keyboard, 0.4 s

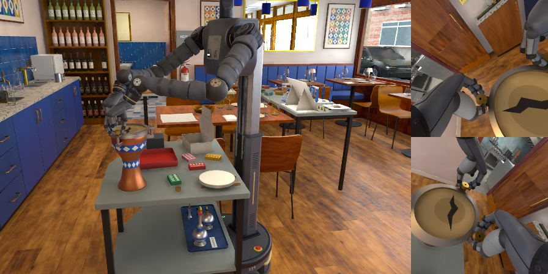R -420 371 1432, 0 100 1, -40 1 -92, 19, tips 16 30 124, 23 63 125, 6 66 125, -9 40 59, -21 40 54. L -367 371 1260, 0 100 0, 94 0 35, 20, tips 13 -29 124, 23 -65 125, 6 -63 125, -10 -40 60, -21 -39 54. Base. Camera 666, 0 30 95, 100 0 0

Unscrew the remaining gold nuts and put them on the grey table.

R> a1 q37 x14 thumb -1 -12 4 index 0 4 1 middle 0 5 2 ring 0 1 -1 little 0 1 0 L> w1 q37 j1 x14 thumb -1 10 2 index 1 -4 0 middle 1 -4 0 ring 0 -1 -3 little -1 -1 -1
